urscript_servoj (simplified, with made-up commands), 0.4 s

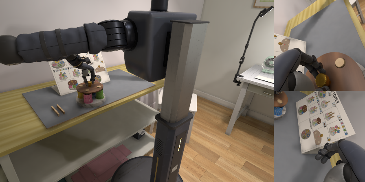R joints 63 60 -57 113 89 -67 -12, 494 -197 248, 0 0 -100, 52 86 0, 54, tips 15 12 125, 24 81 125, 7 82 126, -10 40 66, -22 40 59. L joints 71 73 -93 128 81 -40 -15, 383 190 134, 0 0 -100, -38 92 0, 23, tips 16 -28 124, 24 -66 126, 6 -65 125, -10 -43 57, -22 -41 52. Torso joints 765. Base. Camera -491 569 550, 67 -59 -45, -64 -77 4
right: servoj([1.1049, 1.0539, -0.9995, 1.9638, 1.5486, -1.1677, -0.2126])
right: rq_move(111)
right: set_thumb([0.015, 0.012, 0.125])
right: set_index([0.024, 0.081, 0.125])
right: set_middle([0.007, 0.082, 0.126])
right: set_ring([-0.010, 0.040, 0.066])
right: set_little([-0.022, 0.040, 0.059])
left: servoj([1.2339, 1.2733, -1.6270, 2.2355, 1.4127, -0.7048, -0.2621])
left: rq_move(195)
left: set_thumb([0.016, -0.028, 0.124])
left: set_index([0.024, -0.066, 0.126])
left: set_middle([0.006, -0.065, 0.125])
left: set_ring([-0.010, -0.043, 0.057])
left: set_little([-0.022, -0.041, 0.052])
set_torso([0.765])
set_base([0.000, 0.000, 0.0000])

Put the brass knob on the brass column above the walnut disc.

right: rq_move(110)
right: set_index([0.024, 0.080, 0.125])
right: set_middle([0.007, 0.081, 0.126])
right: set_little([-0.021, 0.040, 0.059])
left: servoj([1.2620, 1.1229, -1.5837, 2.0120, 1.9115, -1.0162, -1.1333])
left: rq_move(234)
left: set_thumb([0.016, -0.037, 0.122])
left: set_index([0.023, -0.061, 0.125])
left: set_middle([0.006, -0.062, 0.124])
left: set_ring([-0.010, -0.044, 0.056])
left: set_little([-0.021, -0.042, 0.051])
